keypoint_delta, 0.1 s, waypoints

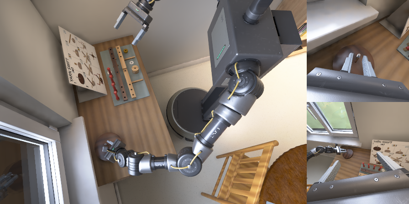R -106 624 566, -60 57 -56, -69 0 73, 110. L -239 1047 151, -64 66 39, 52 -1 85, 28. Base. Camera 1142, 2 93 37, 100 -2 0

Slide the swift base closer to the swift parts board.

R499501500 L496514502500501501499501501 B500500500
